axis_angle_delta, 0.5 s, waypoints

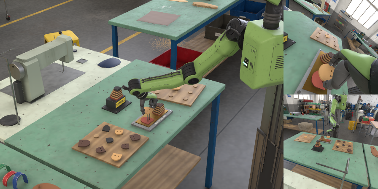R 370 -510 91, -3 -3 -100, -89 -46 4, 51, tips 16 13 124, 24 78 125, 6 80 125, -10 43 56. Base. Camera 1053 1299 1283, -29 -82 -49, -94 34 -1

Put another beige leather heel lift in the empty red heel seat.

position: 0.0 0.0 -0.5; rotation: 0.20 -0.96 0.21 0.2; gripper: 3.7; thumb: 0.3 3.3 -0.8; index: -0.1 -1.8 -0.4; middle: -0.1 -1.5 -0.4; ring: 0.0 0.0 0.0
base: 0.0 0.0 0.0
